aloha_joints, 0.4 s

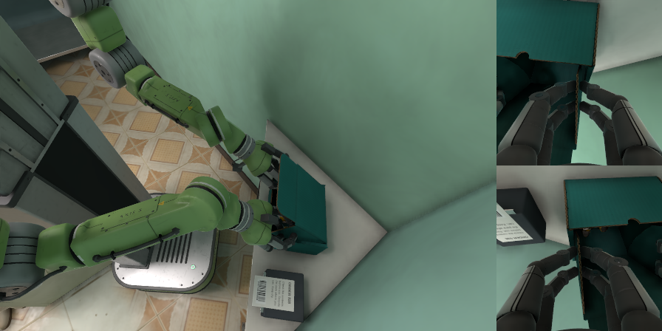R joints -21 -26 9 116 147 65 101, 460 -110 141, 71 4 -70, 4 99 10, 0, tips 18 -8 146, 18 6 146, -18 7 146, -18 -8 146. L joints -32 -35 29 98 -12 -50 -37, 472 39 141, 79 -15 -59, 11 99 -10, 0, tips 19 6 146, 18 -8 147, -18 -8 147, -18 7 146. Torso joints 751. Base. Camera 352 -270 701, 1 52 -85, 100 5 4
[-0.557, -0.605, 0.502, 1.702, -0.214, -0.873, -0.652, 0.00, 0.019, 0.006, 0.146, 0.018, -0.008, 0.147, -0.018, -0.008, 0.147, -0.018, 0.007, 0.146, -0.364, -0.459, 0.152, 2.033, 2.567, 1.142, 1.770, 0.00, 0.018, -0.008, 0.146, 0.018, 0.006, 0.146, -0.018, 0.007, 0.146, -0.018, -0.008, 0.146, 0.751, 0.000, 0.000, 0.000]

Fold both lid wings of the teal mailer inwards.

[-0.557, -0.610, 0.468, 1.698, -0.284, -0.782, -0.664, 0.00, 0.019, 0.000, 0.144, 0.018, -0.001, 0.143, -0.018, 0.000, 0.143, -0.018, 0.001, 0.144, -0.368, -0.475, 0.130, 2.026, 2.570, 1.041, 1.797, 0.00, 0.018, -0.003, 0.144, 0.018, 0.000, 0.143, -0.018, -0.002, 0.142, -0.018, -0.001, 0.143, 0.751, 0.000, 0.000, 0.000]
